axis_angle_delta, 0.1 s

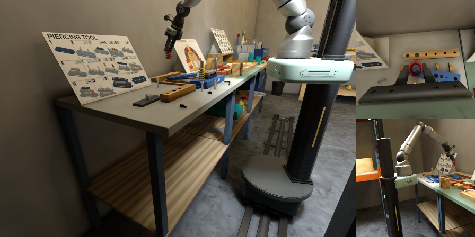R 702 -66 1011, 45 -16 -88, -34 -94 -1, 35. Base. Camera 429 1035 1020, 18 -91 -38, -98 -19 -3

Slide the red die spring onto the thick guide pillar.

position: -6.0 -0.6 0.5; rotation: -0.03 0.07 -1.00 6.3; gripper: 2.9
